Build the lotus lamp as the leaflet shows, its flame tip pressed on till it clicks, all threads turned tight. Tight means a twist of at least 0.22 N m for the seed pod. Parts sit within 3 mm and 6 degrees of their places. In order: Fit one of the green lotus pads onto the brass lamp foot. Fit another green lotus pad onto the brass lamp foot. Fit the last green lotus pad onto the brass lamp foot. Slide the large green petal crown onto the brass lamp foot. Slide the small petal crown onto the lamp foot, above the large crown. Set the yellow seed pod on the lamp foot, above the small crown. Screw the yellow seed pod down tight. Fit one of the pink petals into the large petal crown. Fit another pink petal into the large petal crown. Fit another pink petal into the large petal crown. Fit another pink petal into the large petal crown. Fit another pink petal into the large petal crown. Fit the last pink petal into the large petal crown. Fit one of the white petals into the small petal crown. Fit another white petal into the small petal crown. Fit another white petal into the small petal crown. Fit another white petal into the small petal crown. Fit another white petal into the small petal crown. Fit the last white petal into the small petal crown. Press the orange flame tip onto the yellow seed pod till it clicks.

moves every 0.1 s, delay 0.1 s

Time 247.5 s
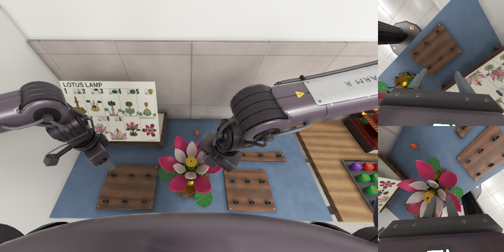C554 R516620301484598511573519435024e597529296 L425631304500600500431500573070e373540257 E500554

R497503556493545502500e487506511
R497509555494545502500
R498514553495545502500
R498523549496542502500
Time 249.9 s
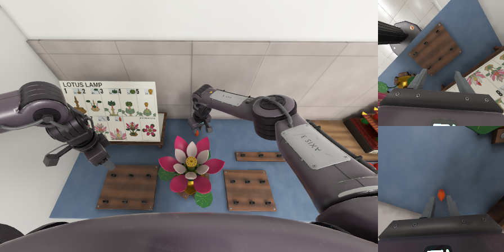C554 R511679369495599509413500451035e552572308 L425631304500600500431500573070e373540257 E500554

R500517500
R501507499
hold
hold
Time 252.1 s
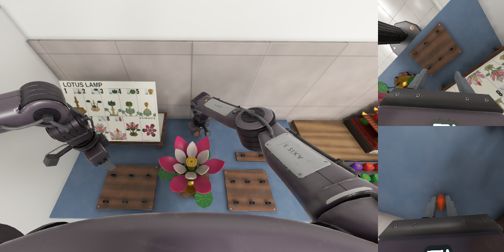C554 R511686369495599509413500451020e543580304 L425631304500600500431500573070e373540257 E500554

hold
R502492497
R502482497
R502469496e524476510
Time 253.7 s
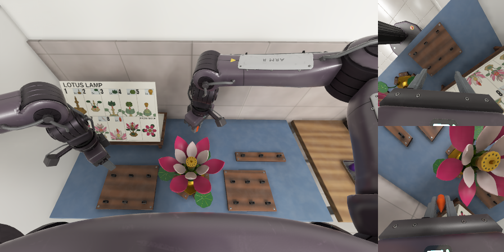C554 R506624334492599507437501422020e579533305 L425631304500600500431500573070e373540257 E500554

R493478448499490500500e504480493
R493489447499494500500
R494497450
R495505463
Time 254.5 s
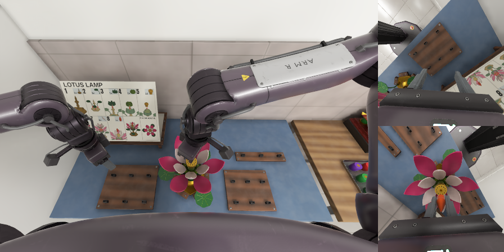C554 R502619304491599505447500415020e578529305 L425631304500600500431500573070e373540257 E500554

hold
hold
hold
hold
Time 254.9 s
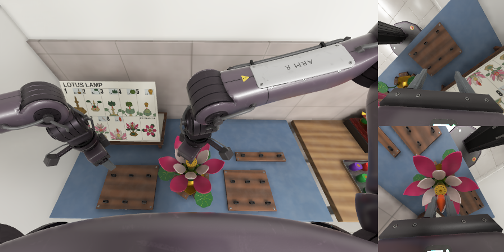C554 R502619304491599505447500415020e578529305 L425631304500600500431500573070e373540257 E500554

hold
hold
R501501501
hold
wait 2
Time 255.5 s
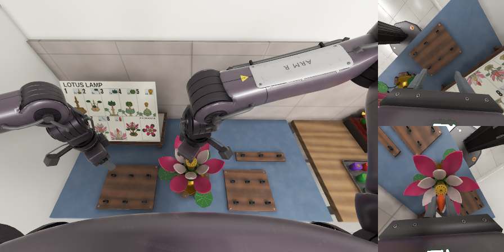C554 R502620305491599505447500415020e578529305 L425631304500600500431500573070e373540257 E500554

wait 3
R501507499
R501514499
R501516498500500501500e498506502
R501515498e498506502
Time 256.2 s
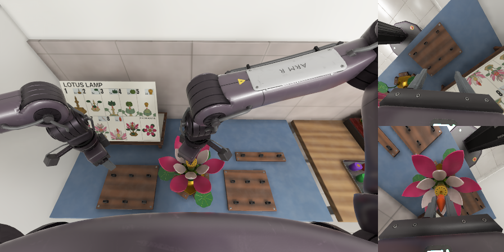C554 R502623305491599505447500415020e577531306 L425631304500600500431500573070e373540257 E500554

R501513498
R501510499
hold
hold
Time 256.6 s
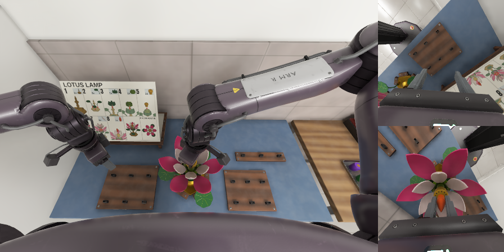C554 R502629305491599505447499415020e577534307 L425631304500600500431500573070e373540257 E500554

hold
R501500499
hold
R501503499
R501505499
R501507499
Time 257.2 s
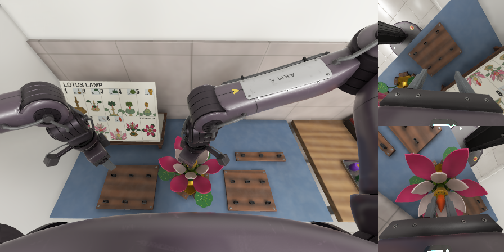C554 R502630305491599505447499415020e577535307 L425631304500600500431500573070e373540257 E500554

R501509499
hold
hold
hold
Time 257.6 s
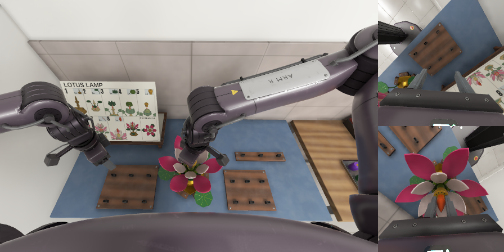C554 R501630305490599506447500415020e576535308 L425631305500600500431500573070e373540258 E500554

hold
R501506499
R501503499500500500500
R501500499
R501498499
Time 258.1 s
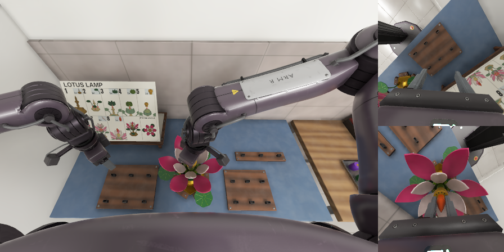C554 R501630305490599506447500415020e577535307 L425631304500600500431500573070e373540258 E500554

R501497499
hold
hold
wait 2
R501497499500500500520
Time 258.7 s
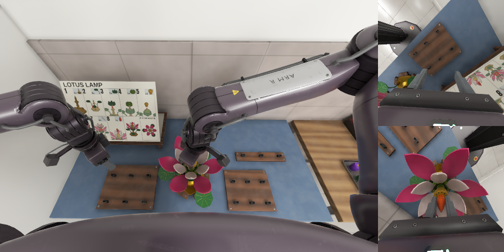C554 R502630304490599506447500415020e577535307 L425631304500600500431500573070e373540257 E500554

hold
hold
hold
hold
hold
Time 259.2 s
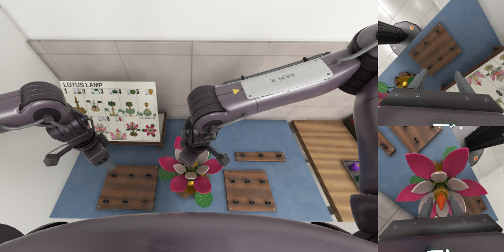C554 R502629305490599506447500415040e577534307 L425631304500600500431500573070e373540257 E500554

R502495499
R503487498
R508476497
R517465497e519477486
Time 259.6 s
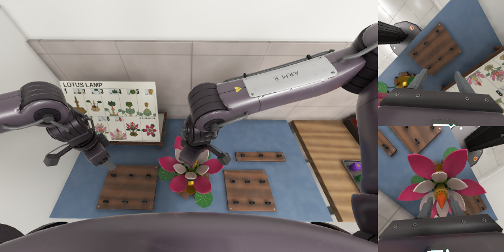C554 R502627304490599506447500415040e578533306 L425631304500600500431500573070e373540257 E500554

R531471498500500499500e529471479
R547490499499500498500e539486476
R557506499498500498500e547502474
R560513500498500498500e547510471
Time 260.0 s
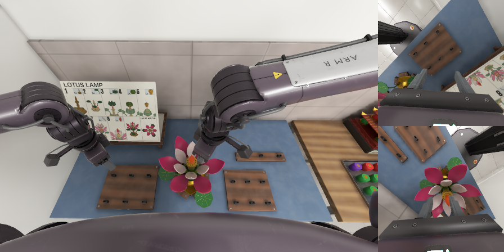C554 R515617304492600506447500415040e591524298 L425631304500600500431500573070e373540257 E500554

R559514500498500497500e544515470
R559514499e540516465
R558514499499500497500
R558514499499500497500
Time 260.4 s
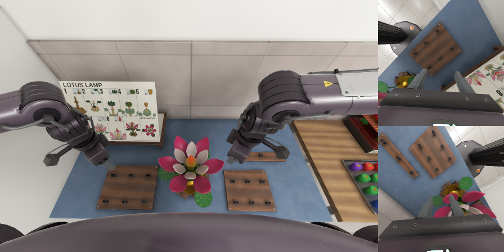C554 R544623305495600503447499415040e615532278 L425631304500600500431500573070e373540257 E500554

R556514499499500497500
R553513499499500497500
R544511500499500498500
R531508500499500498500
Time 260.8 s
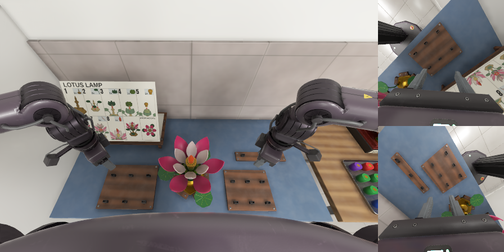C554 R567630305498600501447500415040e626541262 L425631304500600500431500573070e372540257 E500554

R518504499
hold
R501499499
hold
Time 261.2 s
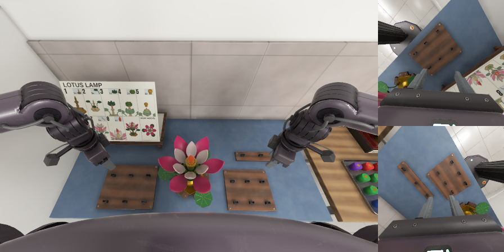C554 R574631305500600500447500415040e627543259 L425631304500600500431500573070e372540257 E500554

hold
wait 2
R499499499
hold
hold
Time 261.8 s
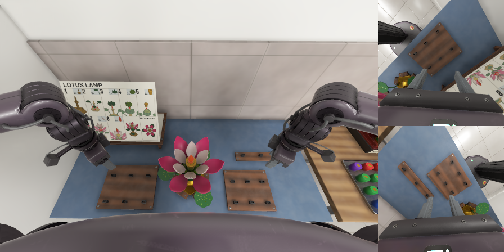C554 R574631305500600500447500415040e627543259 L425631304500600500431500573070e372540257 E500554

hold
hold
hold
hold
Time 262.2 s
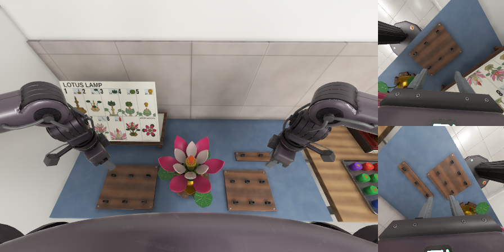C554 R574631305500600500447500415040e627543259 L425631304500600500431500573070e373540257 E500554

hold
hold
hold
hold
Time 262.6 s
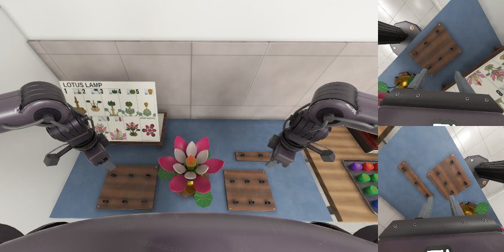C554 R574631305500600500447500415040e627543259 L425631304500600500431500573070e373540257 E500554

done
